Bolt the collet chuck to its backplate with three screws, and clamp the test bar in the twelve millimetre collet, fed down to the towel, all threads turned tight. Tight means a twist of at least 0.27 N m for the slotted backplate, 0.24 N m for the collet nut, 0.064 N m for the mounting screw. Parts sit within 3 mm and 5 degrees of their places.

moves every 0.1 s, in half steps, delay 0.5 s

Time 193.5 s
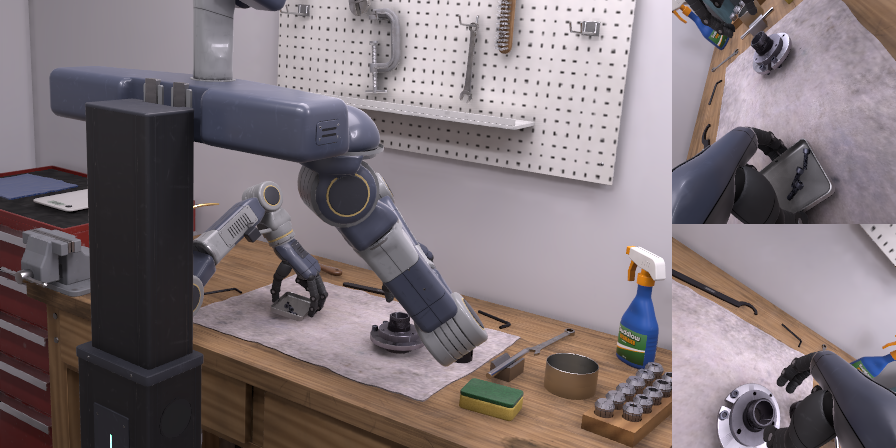C514 R538641653500600500574500567048t515515625i524579626m506578625r490540566l478539559e551629575 L485665695487598513407483531070t515495624i524409626m506410625r490457556l478458551e428644646

L497500499499500498500
L497502499498500496500
L497504499497500493500
L496506500494500491500
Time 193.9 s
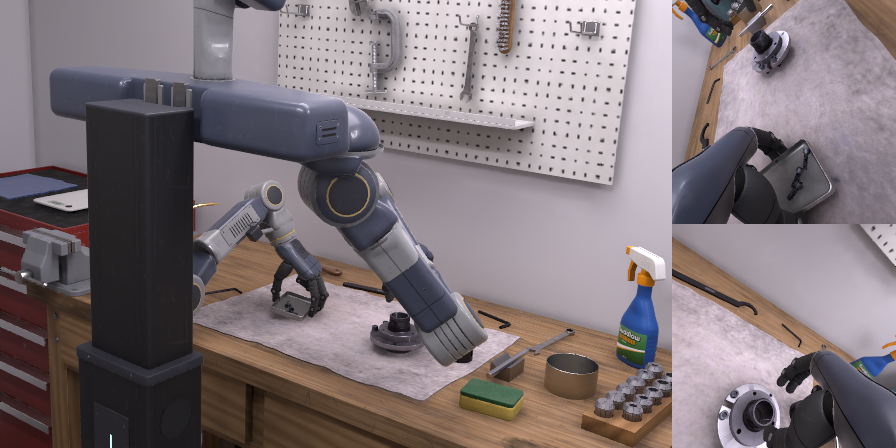C514 R538641653500600500574500567048t515515625i524579626m506578625r490540566l478539559e551629575 L485665695486598514407482531070t515495624i524409626m506410625r490457556l478458551e428644646

L496506502494500491500
L498506501494500491500
L497506499495500493500
L497504499496500495500
L497504499494500496500
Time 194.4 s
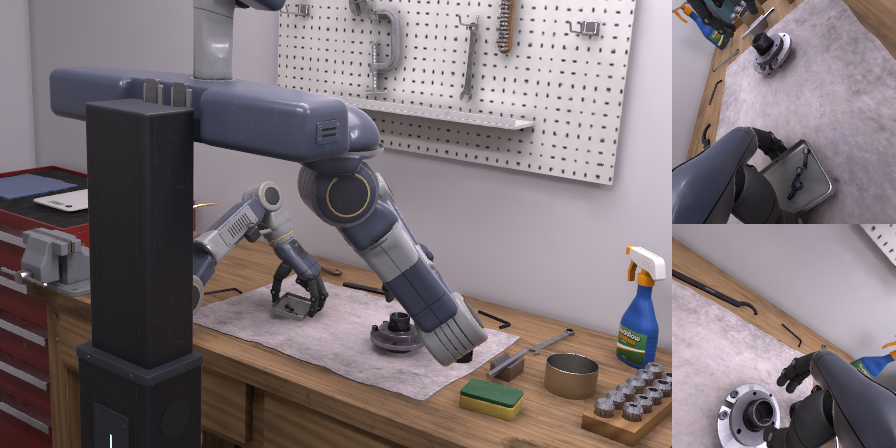C514 R538641653500600500574500567048t515515625i524579626m506578625r490540566l478539559e551629575 L485665695489599513406485531070t515495624i524410626m506410625r490457556l478458551e428644645

L497502499494500496500
L499502498496500495500
hold
L499500498
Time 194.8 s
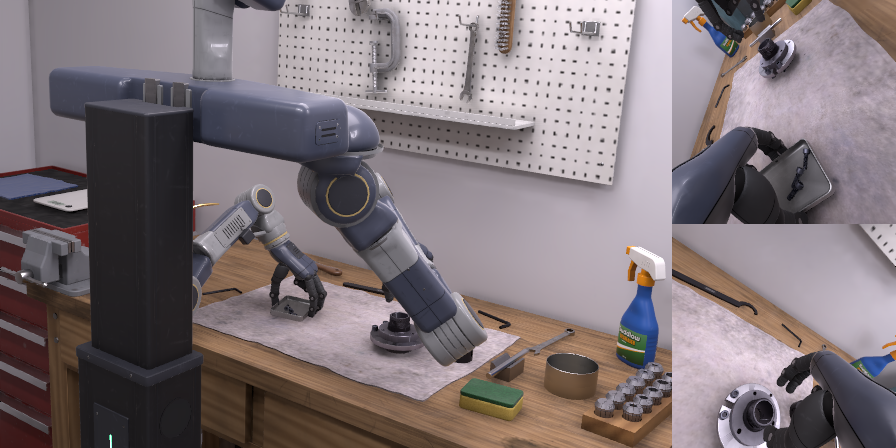C514 R538641653500600500574500567048t515515625i524579626m506578625r490540566l478539559e551629575 L485666695496600508405493532070t515495624i524410626m506410625r490457556l478458551e427645644

hold
hold
Lt500487500m500508499
Lt500496501i500498500m500501500r500500503l500500502
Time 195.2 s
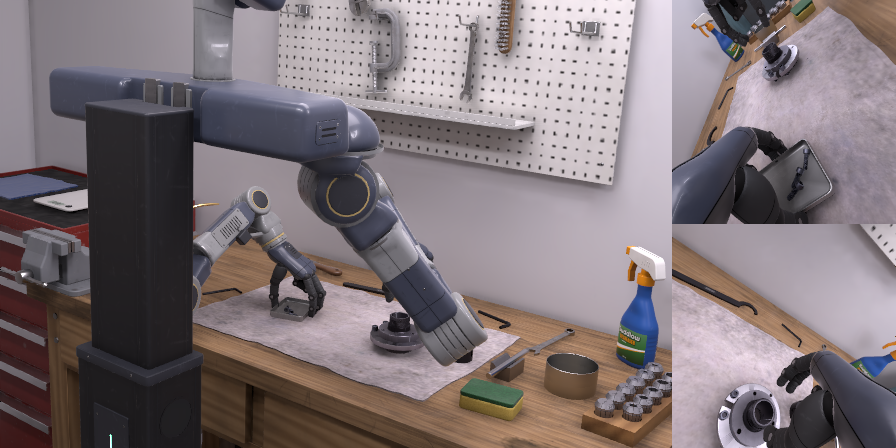C514 R538641653500600500574500567048t515515625i524579626m506578625r490540566l478539559e551629575 L485667695500600504405498532070t515495624i524410626m506410625r490457556l478458551e427645644

Lt500507501i500493500m500493501r500504506l501503505
Lt500510500i500491500m500491500r500504507l501503507
Lt500510499i500492499m500491500r500501506
Lt500505499i500495499m500493499l500500504
Lt500501500i500496499m500498500r500500502l500500502
hold
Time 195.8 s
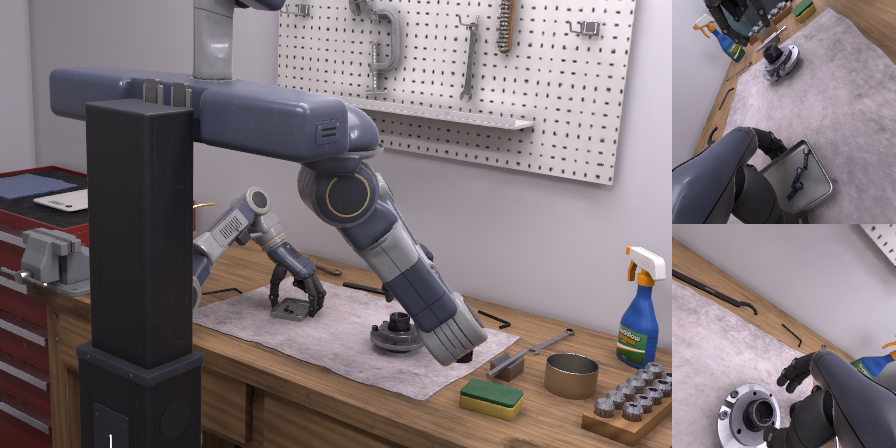C514 R538641653500600500574500567048t515515625i524579626m506578625r490540566l478539559e551629575 L485667695500600504405499532072t515496625i524409626m506409625r490457558l478458552e427645644

Lm500501500r500500501
Lm500501500
L497500499i501500500m500501500
Li500501500m500501500
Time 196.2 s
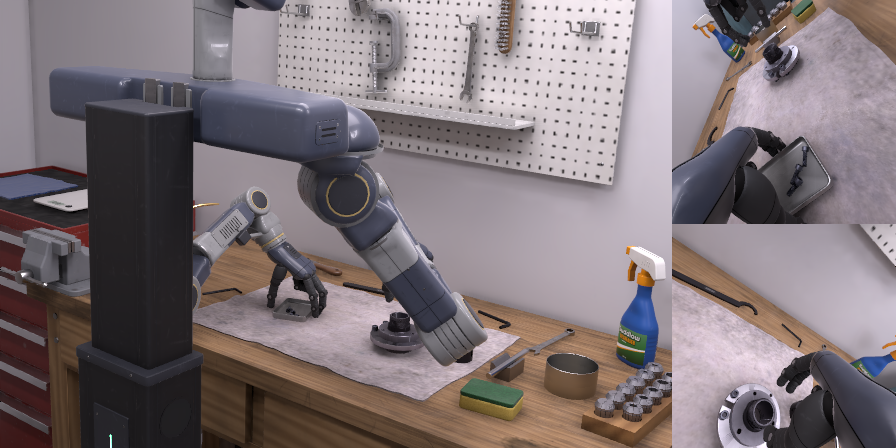C514 R538641653500600500574500567048t515515625i524579626m506578625r490540566l478539559e551629575 L485667695500600504405498532091t515506624i524400625m506399625r490459565l479461559e427645644

L497498499
L499494498i500501500
L500486500i500501500
L500472500
L494460500
L486452503
L483454505
L484462504
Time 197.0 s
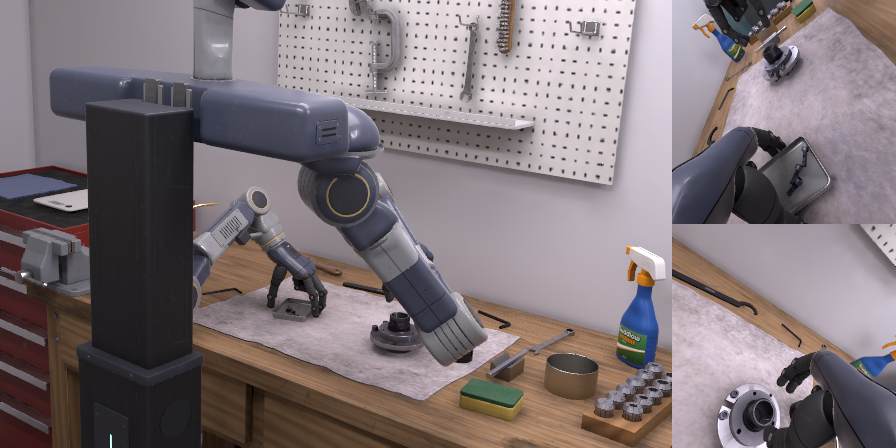C514 R538641653500600500574500567048t515515625i524579626m506578625r490540566l478539559e551629575 L485666695500600504405498532091t515506625i524400625m506401625r490460566l479461560e427645645

L488476503
hold
hold
L499498498
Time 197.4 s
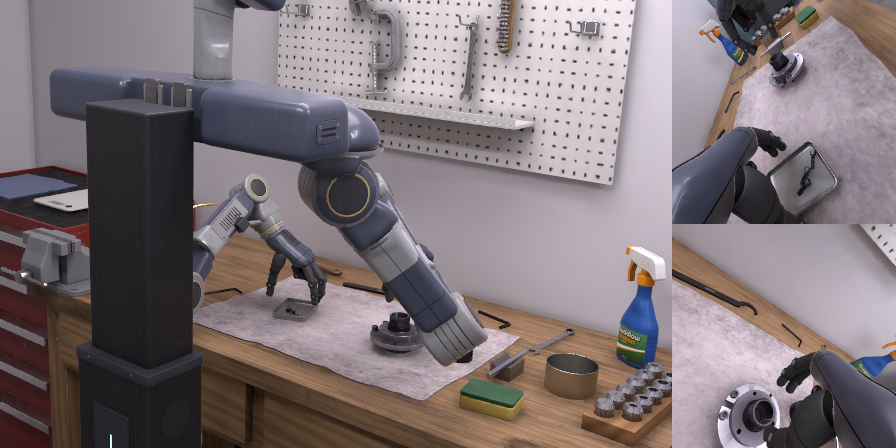C514 R538641653500600500574500567048t515515625i524579626m506578625r490540566l478539559e551629575 L484659696500600504405498532090t515506625i524400625m506401625r490460566l479461560e429644648

hold
Lm500501500
Lt500501499i498498500m499515498
Lt500504499i495496499m498537486
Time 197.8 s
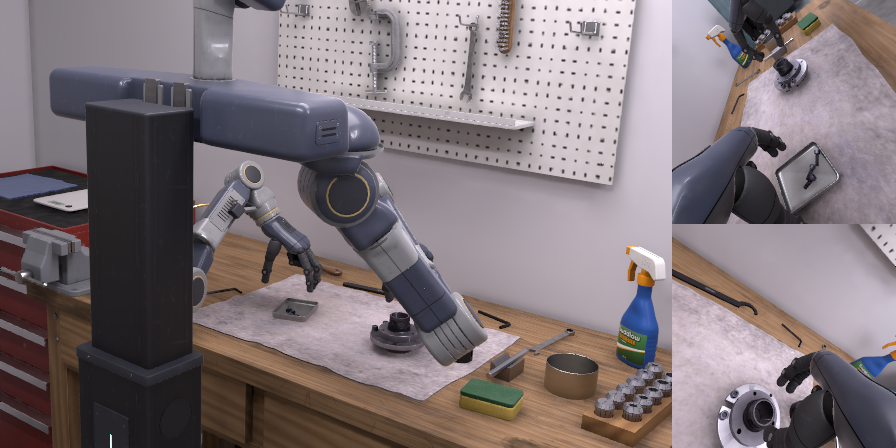C514 R538641653500600500574500567048t515515625i524579626m506578625r490540566l478539559e551629575 L481653697500600504405498532090t515506625i524400625m506401625r490460566l479461560e429643650

Lt500506499i493495499m499549464
Lt500505499i494496499m501535457
Lm501516471
hold
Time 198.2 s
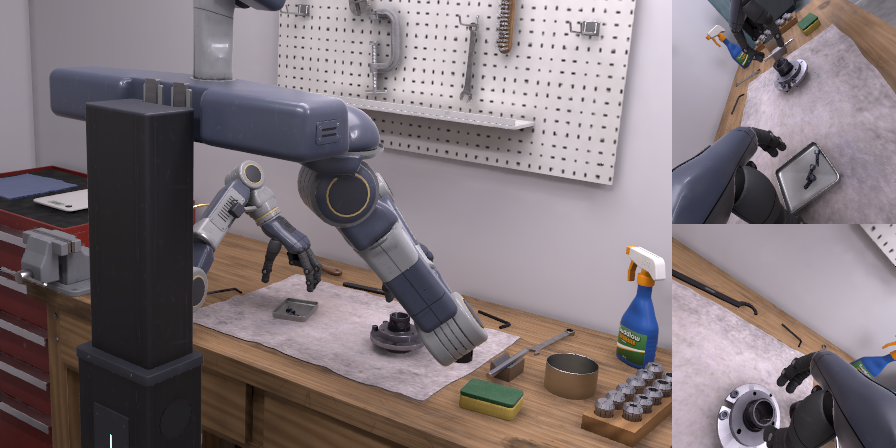C514 R538641653500600500574500567048t515515625i524579626m506578625r490540566l478539559e551629575 L481653697500600504405498532090t515506625i524400625m506401625r490460566l479461560e429643650

Lm500502493
hold
hold
L500496500
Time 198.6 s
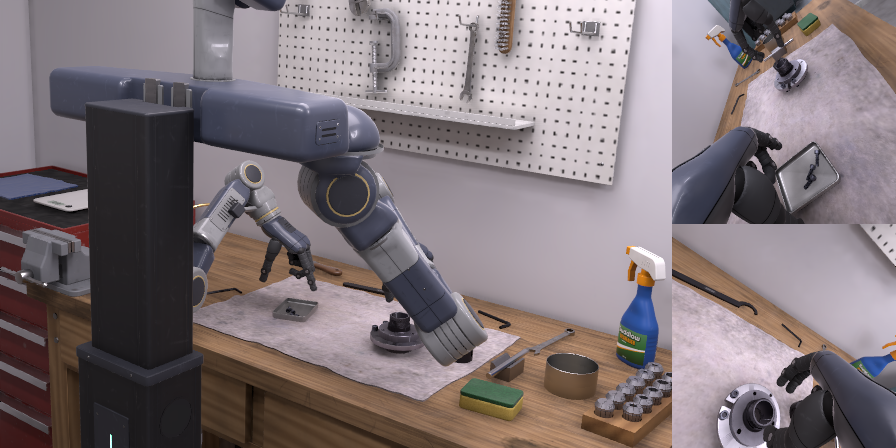C514 R538641653500600500574500567048t515515625i524579626m506578625r490540566l478539559e551629575 L481653697500600504405498532072t515512623i516394624m506454584r490460566l479461560e429643650

L501492502500496500500
L502486506503492501500e493498514
L504482509505490502500e486496519
L505478511505486502500e487494520
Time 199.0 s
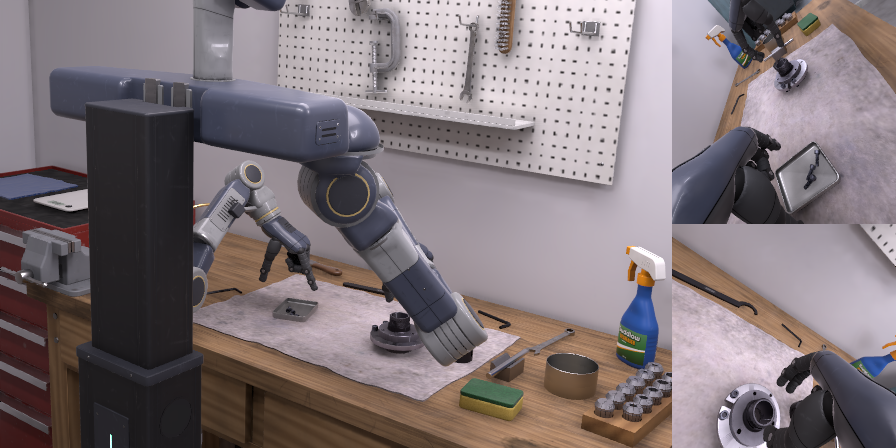C514 R538641653500600500574500567048t515515625i524579626m506578625r490540566l478539559e551629575 L481653697500600504405498532071t515512623i515394624m506457575r490460566l479461560e429643650

L506474510505484502500e487494522
L505472511505482502500e485492526
L505470511505480502500e479492528
L502470510505478502500e473490530
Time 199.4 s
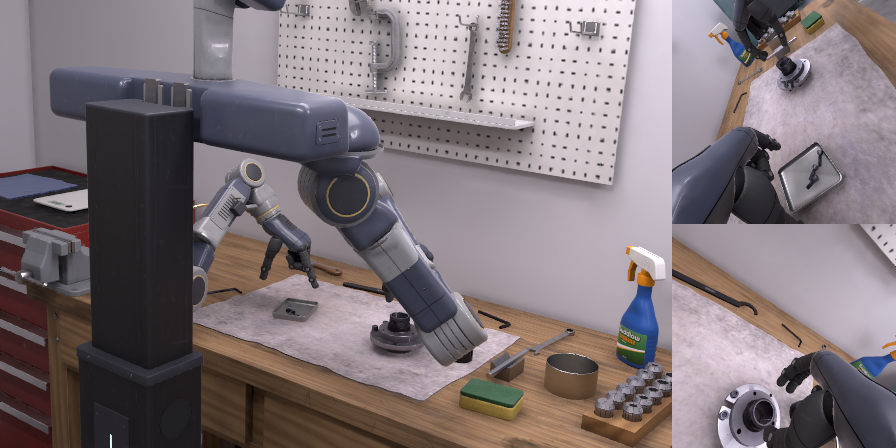C514 R538641653500600500574500567048t515515625i524579626m506578625r490540566l478539559e551629575 L482652698499600505404498529071t515512623i515394624m506457574r490460566l479461560e429643652

L500474506505476502500e468488528
L499478503505474502500e464488528
L497482499504474500500e459486527
L494488496503476501500e455484527
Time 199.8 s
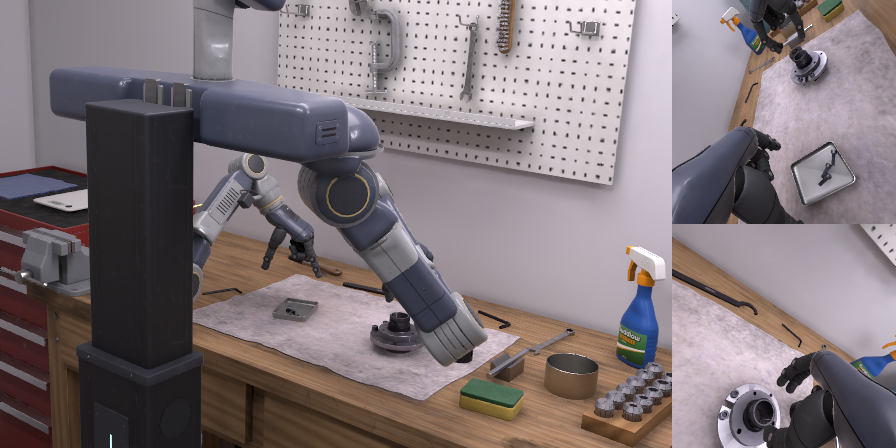C514 R538641653500600500574500567048t515515625i524579626m506578625r490540566l478539559e551629575 L483646701496600508402495517071t515512623i515394624m506457574r490460566l479461560e426641657

L490494491501476502500e452482526
L488500487501476502500e450482520
L486508482499476503500e448480517
L483514479496476502500e447480513
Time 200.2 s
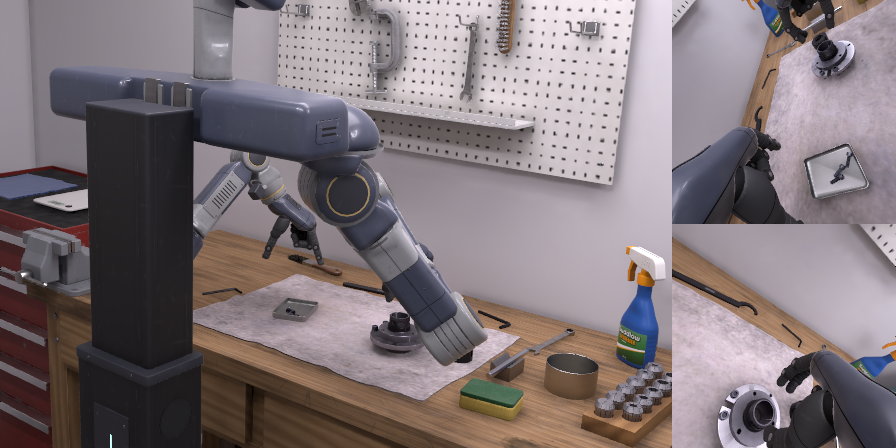C514 R538641653500600500574500567048t515515625i524579626m506578625r490540566l478539559e551629575 L483641703492599511400492499071t515512623i515394624m506457574r490460566l479461560e419639663

L479518476494478500500e448480510
L478522472492480501500e450480505
L477526470491480504500e453480502
L475526469491482504500e459482499
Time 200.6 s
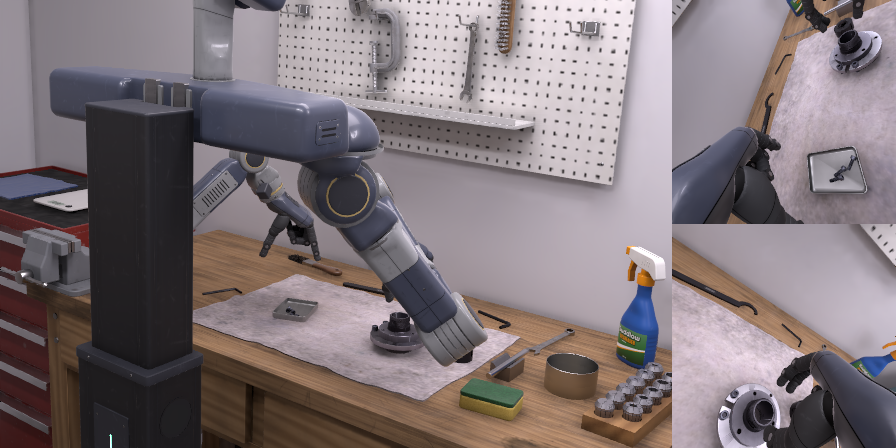C514 R538641653500600500574500567048t515515625i524579626m506578625r490540566l478539559e551629575 L482639701489599511402491480071t515512623i515394624m506457574r490460566l479461560e408635668

L477524470490484502500e461484499
L478522472490486502500e467484498
L481518475492488501500e472486496
L485516478492490501500e479490496
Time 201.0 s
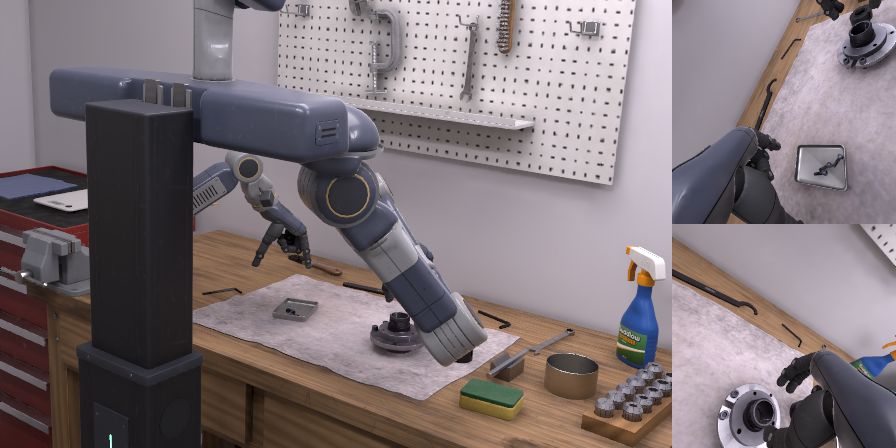C514 R538641653500600500574500567048t515515625i524579626m506578625r490540566l478539559e551629575 L477644696486599505407489464071t515512623i515394624m506457574r490460566l479461560e397631670

L489512483494492502500e487492499
L491506489e491494499
L495502493498498501500e496498502
hold
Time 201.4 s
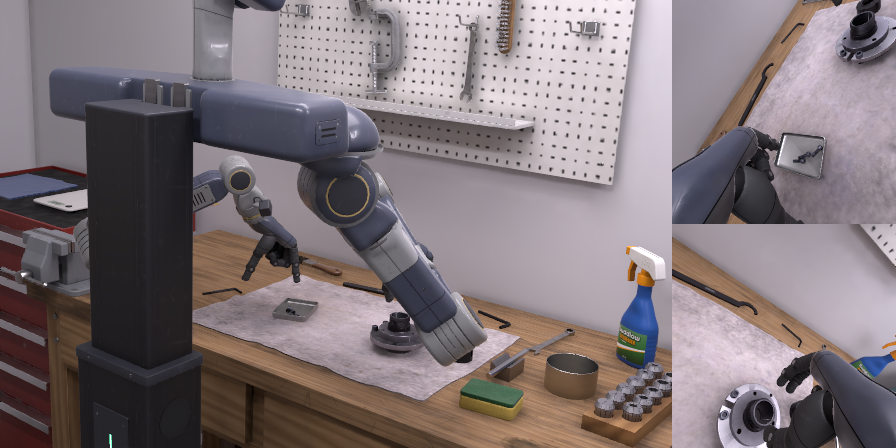C514 R538641653500600500574500567048t515515625i524579626m506578625r490540566l478539559e551629575 L472649689484599495413484453071t515512623i515394624m506457574r490460566l479461560e388627669

hold
L499500498t500498501i500501501
L499512498t500486502i500509502
L499522498t500485501i499511501
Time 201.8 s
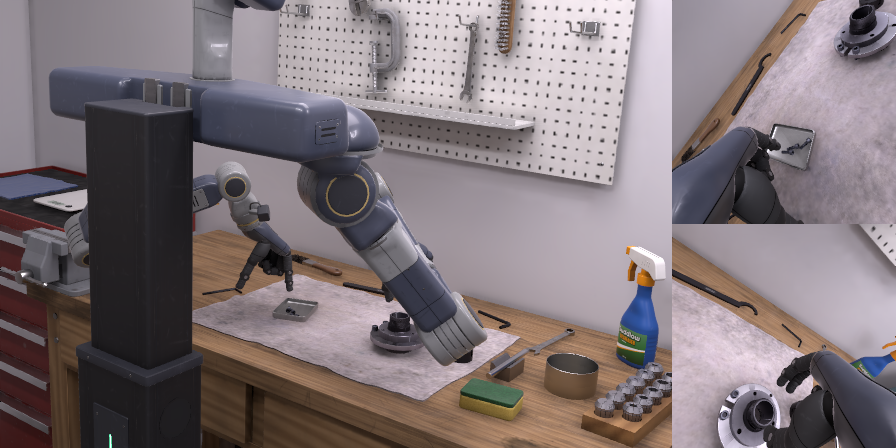C514 R538641653500600500574500567048t515515625i524579626m506578625r490540566l478539559e551629575 L470652686484598490416481449071t515512623i515394624m506457574r490460566l479461560e384625668

L499526498
L502526499t500498499i500505500
L500516500t500497500i500505501
Lt501489500i501512501m500500498r500500498l500499498
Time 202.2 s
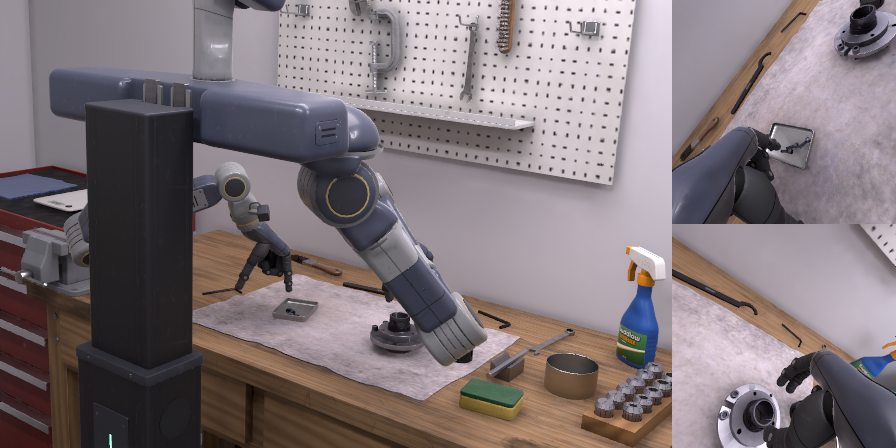C514 R538641653500600500574500567048t515515625i524579626m506578625r490540566l478539559e551629575 L470652686484598490416481449071t515512623i515395624m506457574r490460566l479461560e384626668

Lt500497500i500503500m501500500r500500499l501500500
Lt500503500i500498499m500500501r500500501
Lr500500501l500500501
L501506497i500498500
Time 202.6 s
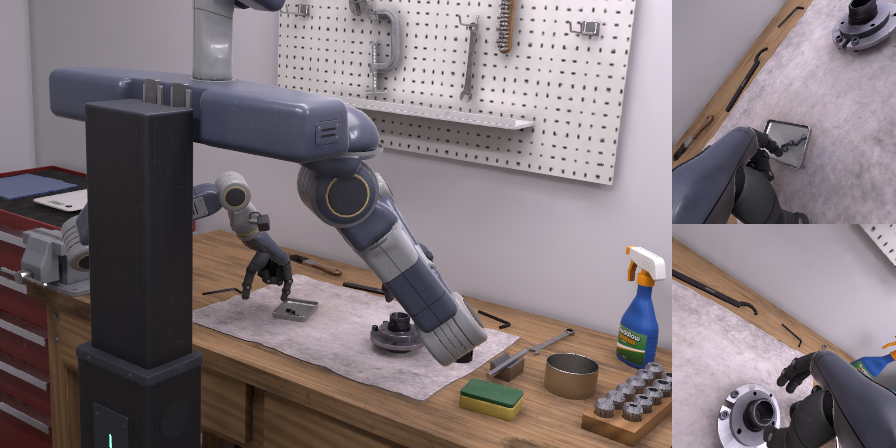C514 R538641653500600500574500567048t515515625i524579626m506578625r490540566l478539559e551629575 L470658686484598490416481449050t515497624i515406625m506457574r490460566l479461560e383627665

L503514497502500499500
L504518498
L504516498
L502512499
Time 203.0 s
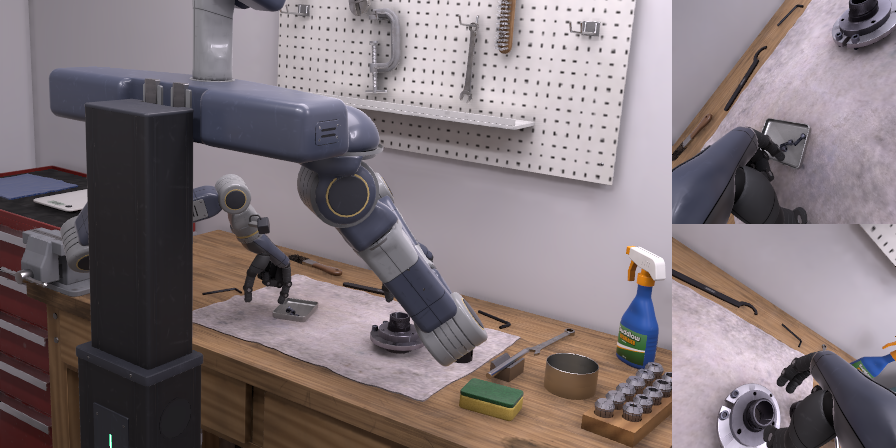C514 R538641653500600500574500567048t515515625i524579626m506578625r490540566l478539559e551629575 L470659686484598490416481449043t515493624i515412625m506457574r490460565l479461559e383627665

L503508501
L505504502
L505500502
L507500501
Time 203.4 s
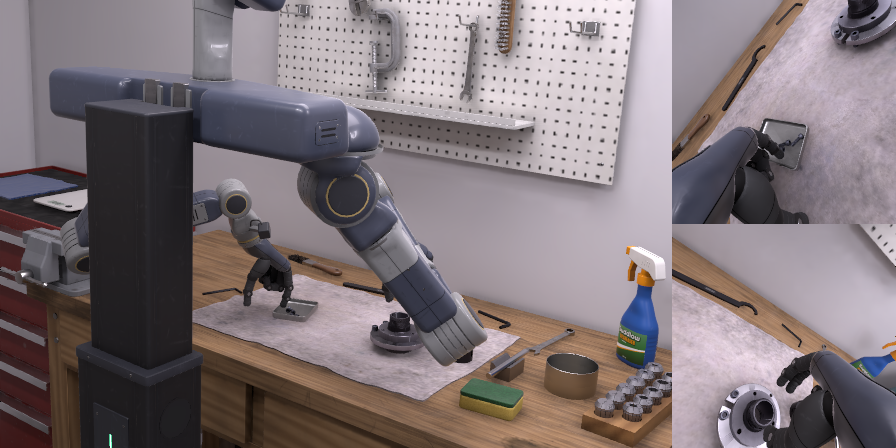C514 R538641653500600500574500567048t515515625i524579626m506578625r490540566l478539559e551629575 L470661686484598490416481449048t515496624i515410625m506457575r490460566l479461560e383628664

L507500501
L508498503
L508498503
L508500503
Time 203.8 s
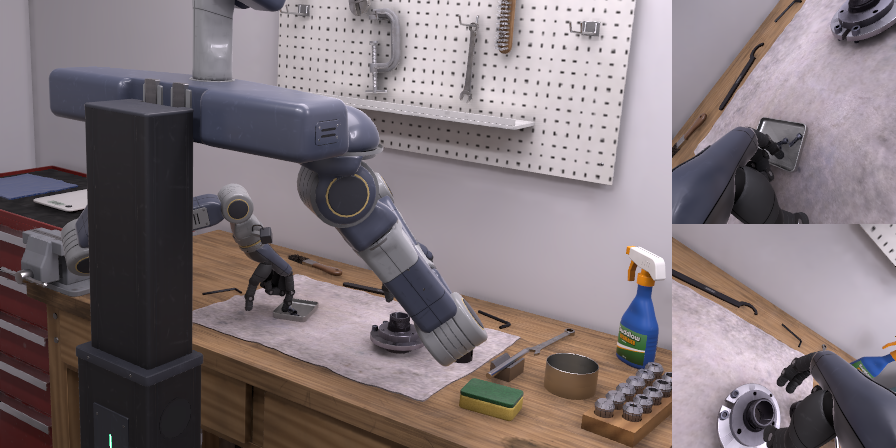C514 R538641653500600500574500567048t515515625i524579626m506578625r490540566l478539559e551629575 L471663686484598490416481449048t515496624i515410625m506457575r490460566l479461560e384628663

L506500504
L505498502
L507498501
L504498500
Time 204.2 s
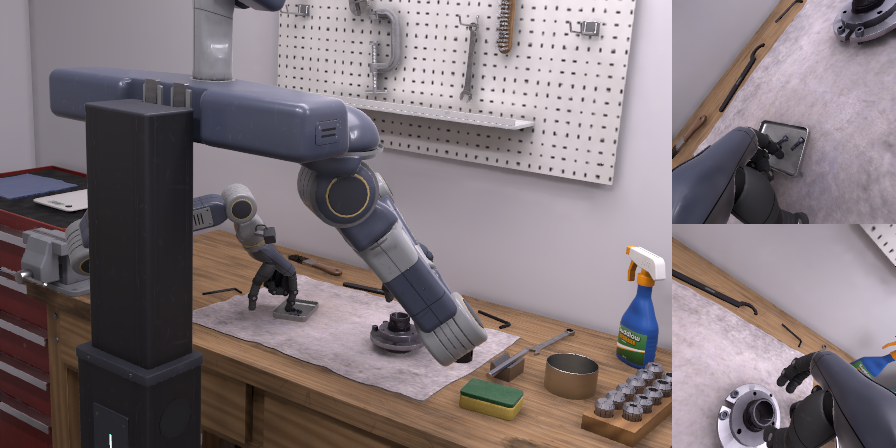C514 R538641653500600500574500567048t515515625i524579626m506578625r490540566l478539559e551629575 L473663687484598490416481448048t515496624i515410625m506457575r490460566l479461560e385629665

L502492499
L500476500
L500462500503500497500t500499499i500503496
L502460504506500489500t501494493i501512482
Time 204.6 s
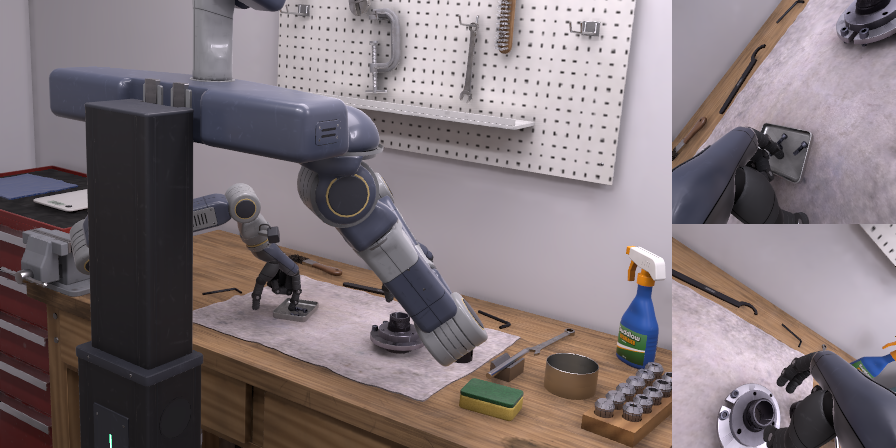C514 R538641653500600500574500567048t515515625i524579626m506578625r490540566l478539559e551629575 L475663688484598490416481449048t515496624i515410625m506457575r490460566l479461560e387629666

L504464509511498480500t501489485i501511483
L504472516515496474500t500490484i501509488
L504480516517498474500t500491489i501510497e470508452
L505486513516498476500t501490496i501505500e475506459
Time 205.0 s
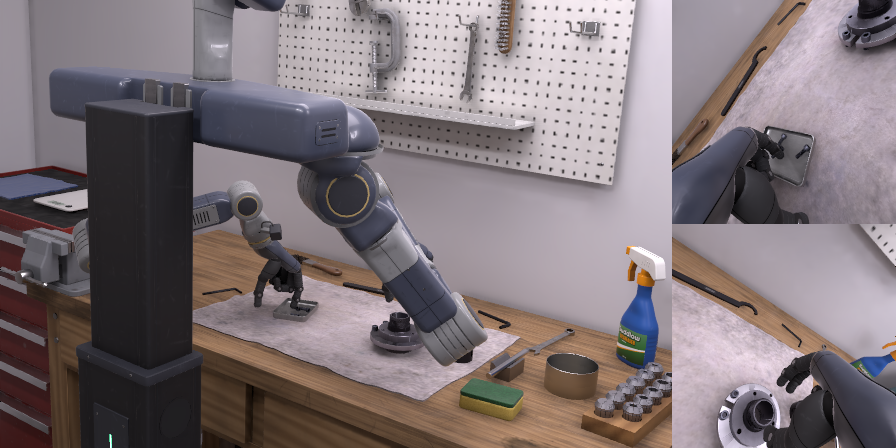C514 R538641653500600500574500567048t515515625i524579626m506578625r490540566l478539559e551629575 L476661689484598490416481448048t515496624i515410625m506457575r490460566l479461560e388628668

L504490509512498482500t501494499i501505500e483506468
L502494504i500504500e492504481
L500498500501500497500i500504500e500500494
hold
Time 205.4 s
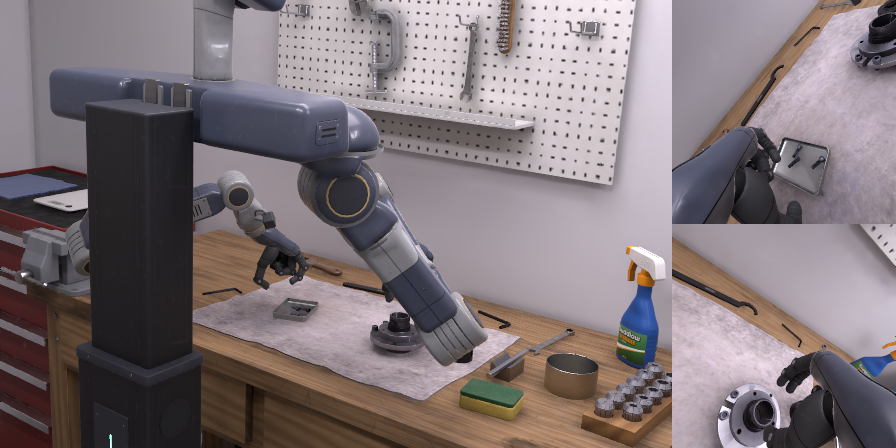C514 R538641653500600500574500567048t515515625i524579626m506578625r490540566l478539559e551629575 L477654692497600498416497446030t516485611i516423608m506457575r490460566l479461560e385629663

Lt500497500
L499500498500498500500t500498499i501503499
L505510502500494500500t500497500i500503500
L511522506500488500500t500496500i500504500
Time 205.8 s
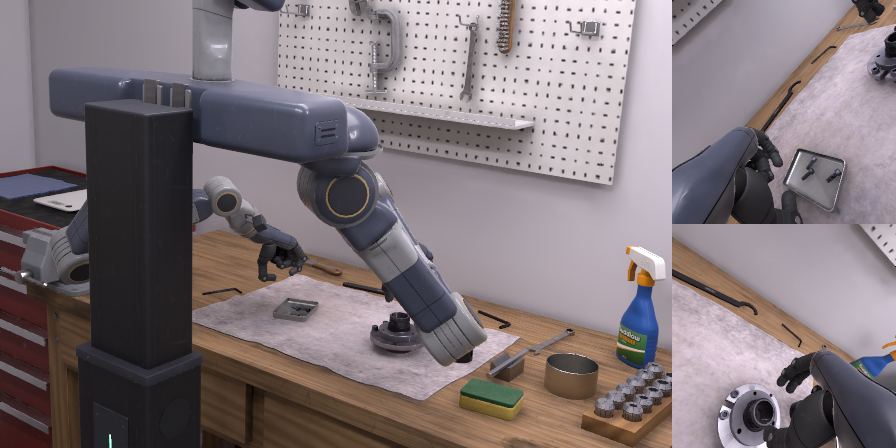C514 R538641653500600500574500567048t515515625i524579626m506578625r490540566l478539559e551629575 L478651694510599507417512446018t517477607i517431608m506457575r490460566l479461560e381630656

L520540513500480500500t500496500
L527552519500474500500t500496500
L523544514500478500500t500498499i500502499
L516528507500484500500t501493497i502509496m500499498r500500498l500500498
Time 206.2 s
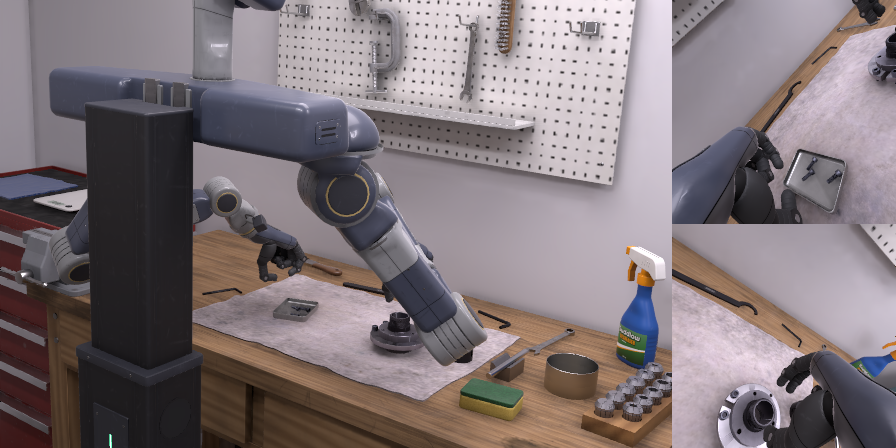C514 R538641653500600500574500567048t515515625i524579626m506578625r490540566l478539559e551629575 L479651695511599507417513445014t517475607i517434608m506457574r490460566l479461560e381630656

L508514503t500499500i500501500m500499500r500500501l501500500
Lt500497499i500503499m500500499r500500499l501500499
Lt500502502i499496502m500500501r500500501l500500501
Lt500502501
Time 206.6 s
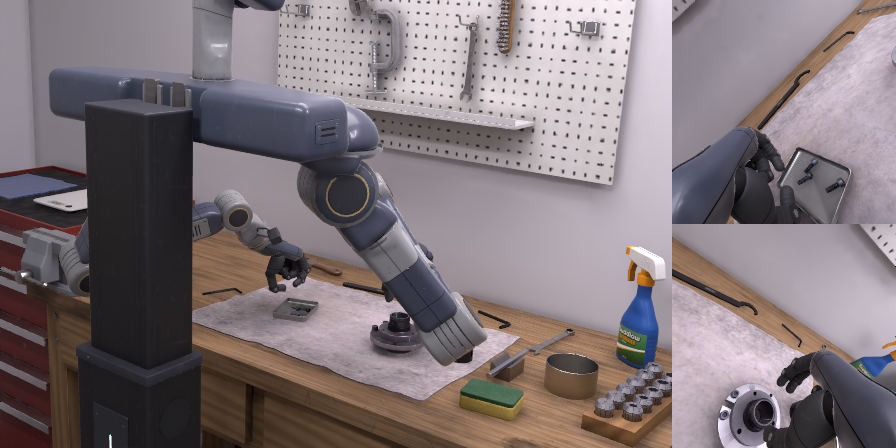C514 R538641653500600500574500567048t515515625i524579626m506578625r490540566l478539559e551629575 L483660698509599508426512434009t517471607i518437608m506457574r490460566l479461560e388636652

hold
L499506498
L497516499
L497524499
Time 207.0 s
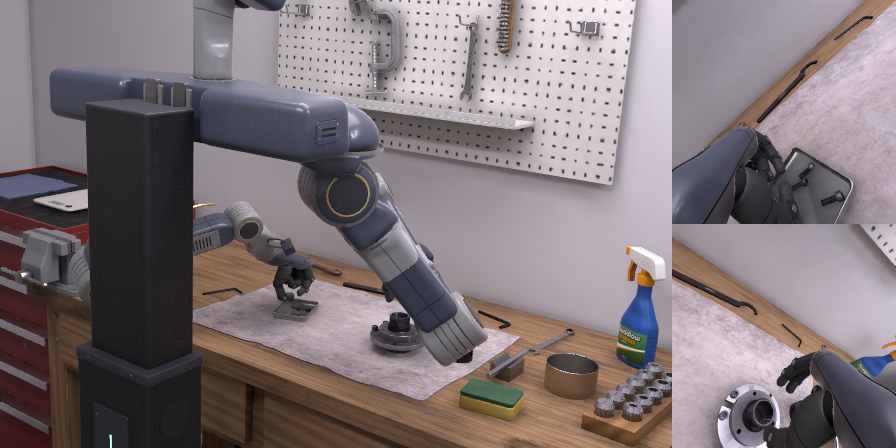C514 R538641653500600500574500567048t515515625i524579626m506578625r490540566l478539559e551629575 L485664699509599508431512429003t517467605i518441607m506456574r490460566l479461559e392638650

L497524499
L497518499
L497510499
L499506498
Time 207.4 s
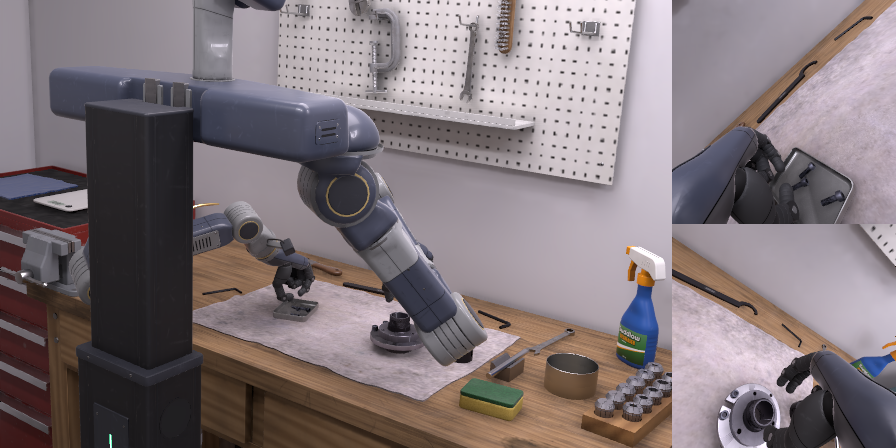C514 R538641653500600500574500567048t515515625i524579626m506578625r490540566l478539559e551629575 L485664699509599509430512429006t517469606i518438608m506456574r490460566l478461560e391638650

hold
hold
hold
hold
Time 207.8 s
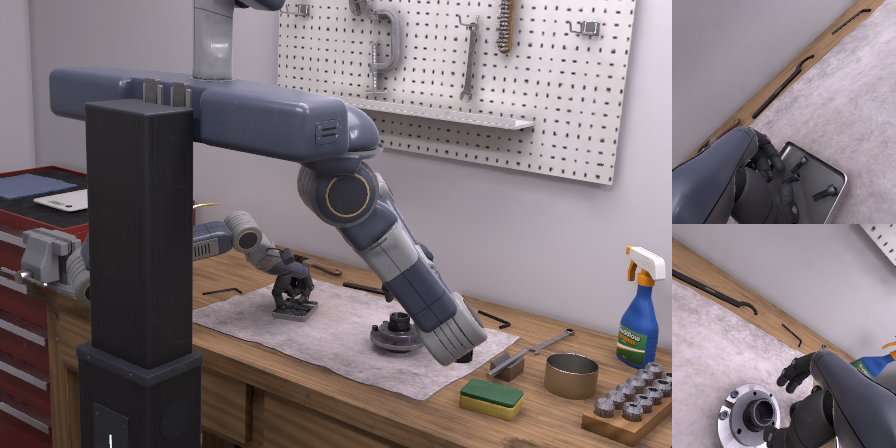C514 R538641653500600500574500567048t515515625i524579626m506578625r490540566l478539559e551629575 L485669699509599508430512429006t517469606i518438608m506456574r490460566l478461560e390638648

hold
hold
hold
hold
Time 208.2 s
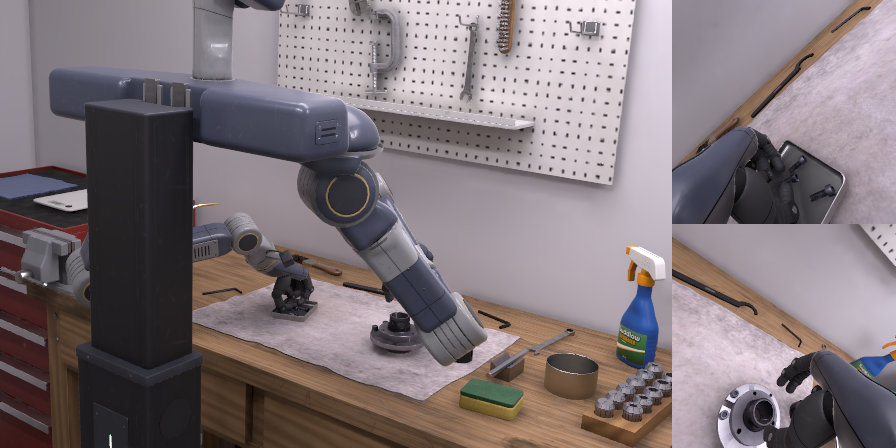C514 R538641653500600500574500567048t515515625i524579626m506578625r490540566l478539559e551629575 L485670699509599509430512429006t517468606i518438608m506456574r490460566l478461560e390638648

Lt500496500i500504500
Lt500495500i500505500
Li501505500
Li501505500
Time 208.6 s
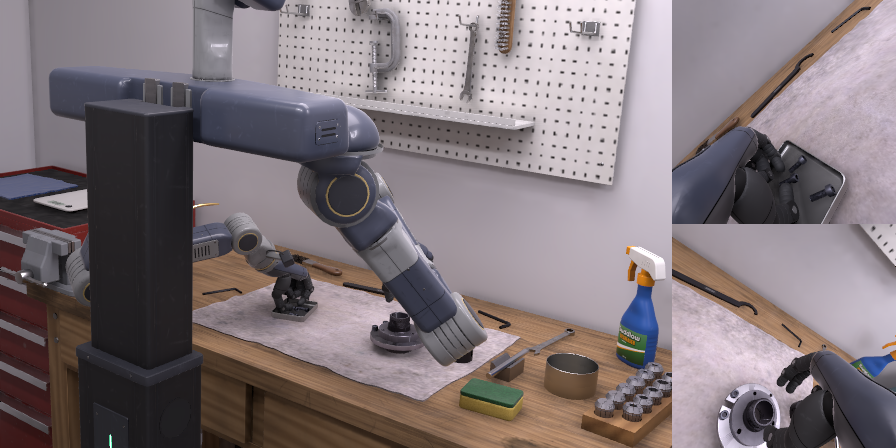C514 R538641653500600500574500567048t515515625i524579626m506578625r490540566l478539559e551629575 L485670699509599509430512429006t517468606i518438608m506456574r490460566l478461560e390638648

Li501505500
Lt500499501i500505500
Lt500498500
Lt500501500i500501499
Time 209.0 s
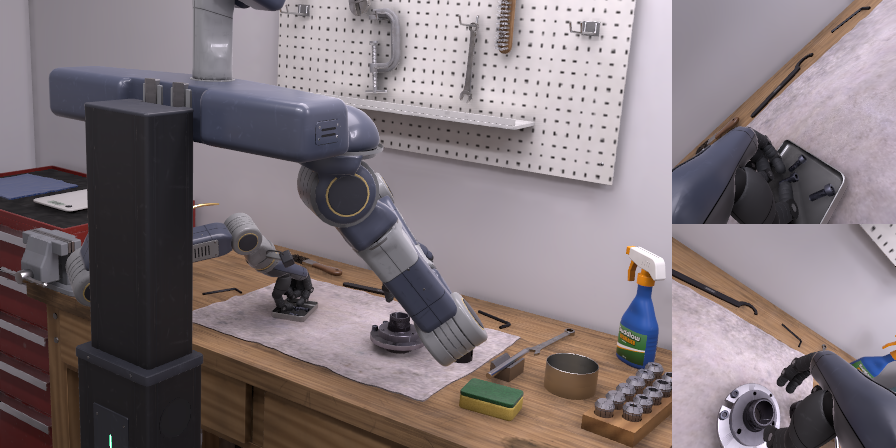C514 R538641653500600500574500567048t515515625i524579626m506578625r490540566l478539559e551629575 L485670699509599508430512429001t517465606i518442608m506456574r490460566l478461560e390638648

L499502498t501498498i501503497m500500498r500500498l501500498
Lm500500497r500500497
Lt501497498i501504498m500500497r500500497l501500497
Lt500497499m500500497r500500497
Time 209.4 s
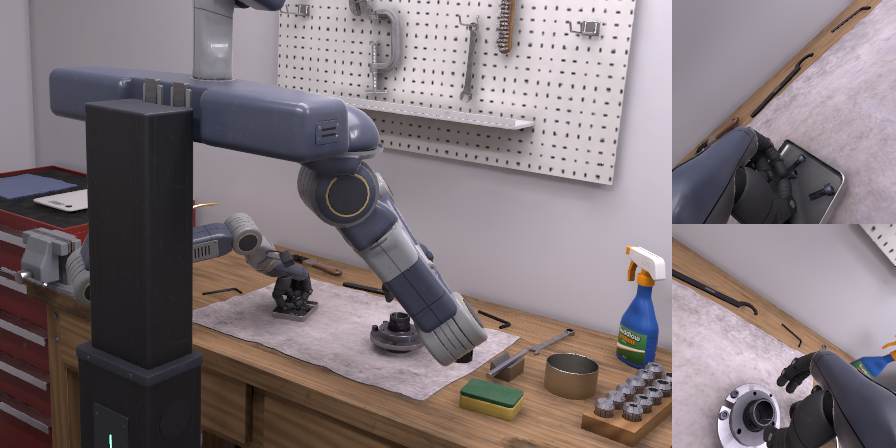C514 R538641653500600500574500567048t515515625i524579626m506578625r490540566l478539559e551629575 L485670699509599508430512429000t517463606i519446608m506456574r490460566l478461560e390638648

L499500498m500500497r500500497l500500498
Lm500500497r500500497l500500498
L499502498m500500497r500500497l500500498
hold
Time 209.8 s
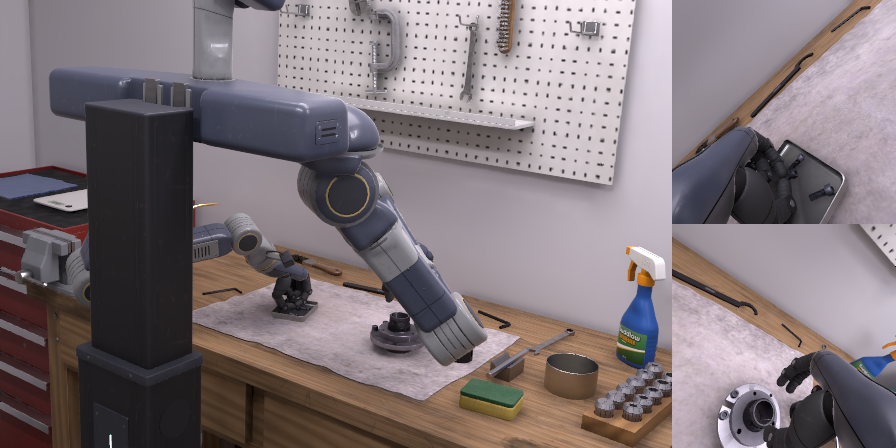C514 R538641653500600500574500567048t515515625i524579626m506578625r490540566l478539559e551629575 L485670699509599508430512429000t518463605i519447608m506456572r490460564l479461558e390638648

Lm500500497r500499498l500499498
hold
hold
Lm500499500r499499499l500499499
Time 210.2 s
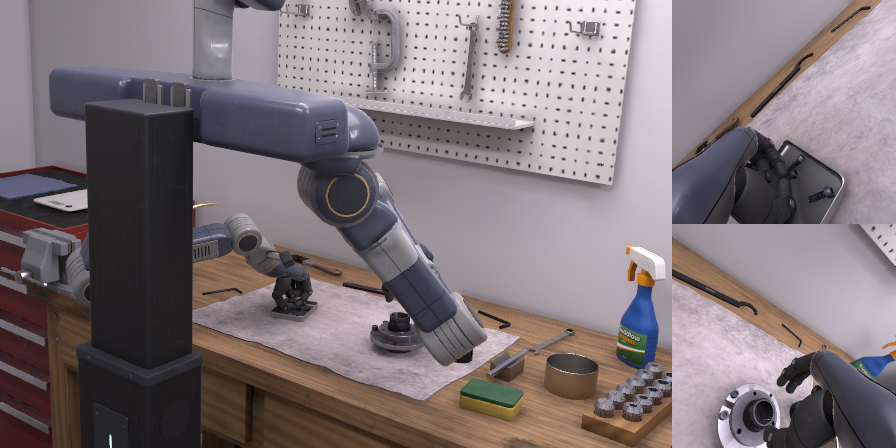C514 R538641653500600500574500567048t515515625i524579626m506578625r490540566l478539559e551629575 L485670699509599508430512429000t518463605i520447608m506456568r490460561l479461555e390638648

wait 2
L499498498
L497496499
L497492499
L499486498
L499480498
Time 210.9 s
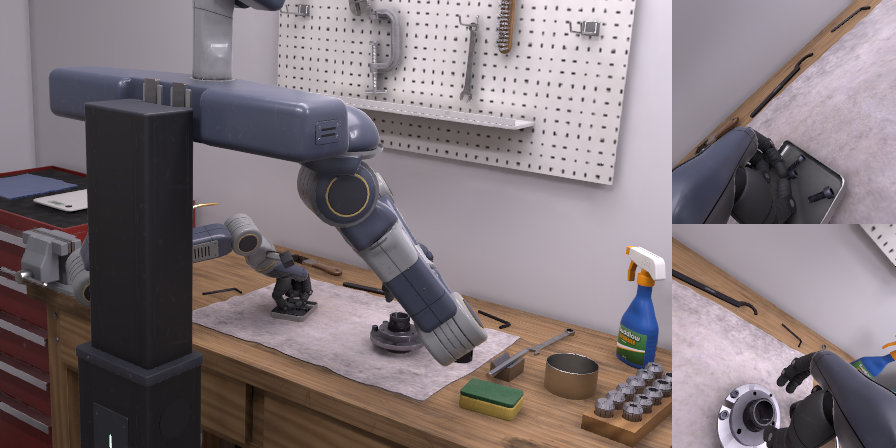C514 R538641653500600500574500567048t515515625i524579626m506578625r490540566l478539559e551629575 L485670699509599509430512429000t517463605i520447608m506455565r490459557l478459552e390638648

L499476498
L499470498
L499468498
L498474501
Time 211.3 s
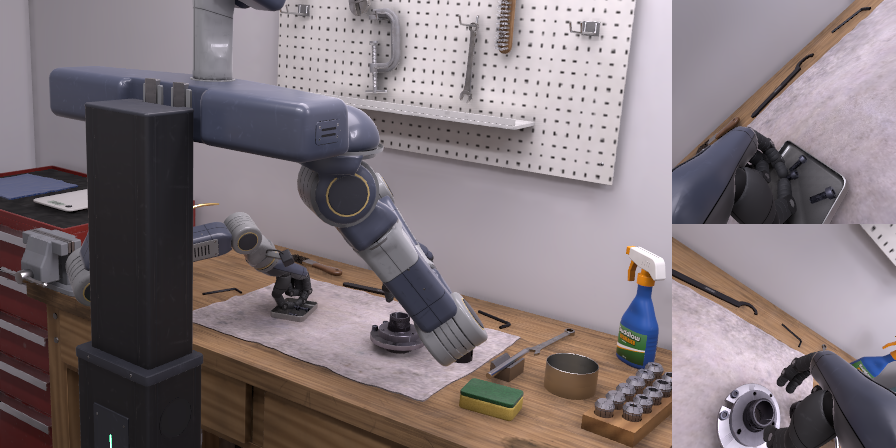C514 R538641653500600500574500567048t515515625i524579626m506578625r490540566l478539559e551629575 L485669699509599508430512429000t518463605i520447608m506455565r490458557l478459552e390638649

L500480500
L499490498
L498496496
hold
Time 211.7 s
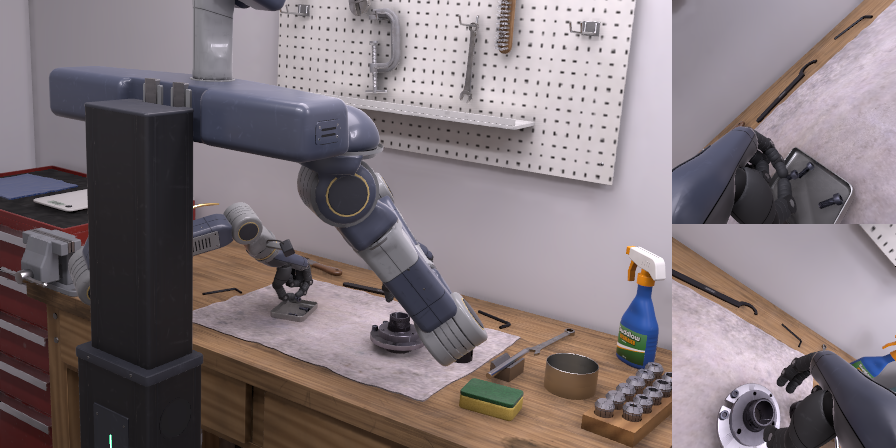C514 R538641653500600500574500567048t515515625i524579626m506578625r490540566l478539559e551629575 L485664699509599509430512429000t518463605i520447608m506455565r490458557l478459552e391638650

hold
R500494500503496501500t500505500i500495500m500495500 L505496496498498496500
R502488504504494505500t500513500i500487500m500488500 L512492493497496493500
R504482509508488510500i500486500m500488500 L523486488494492485500
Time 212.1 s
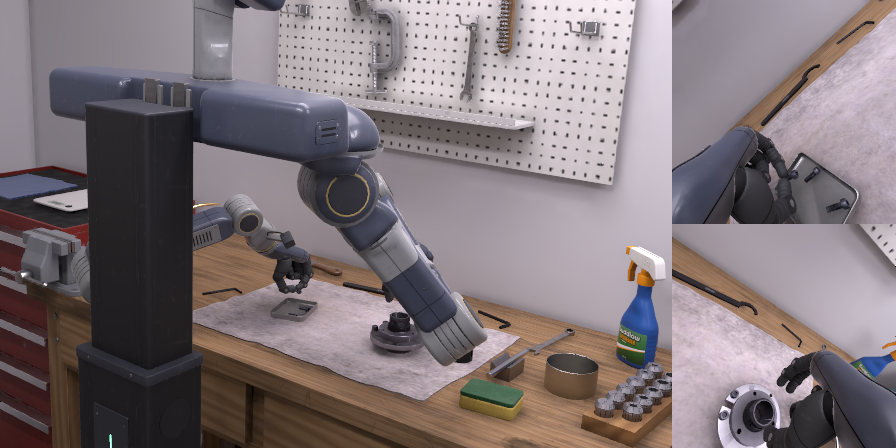C514 R538641653500600500574500567048t515515625i524579626m506578625r490540566l478539559e551629575 L485660700509599508430512429000t518463605i520447608m506455565r490458557l478459552e392638651

R506476515512482513500t500510500i499493500m500494500 L534480482489490479500
R505470517515478516500t500504500i499496500m500496500 L541476479488488475500
R506466521518476517500t500503499i499496499m500497499 L547474477486486471500
R506464521518474518500t501511497i499492498m500493498r500500498l501500499 L547474477485486469500
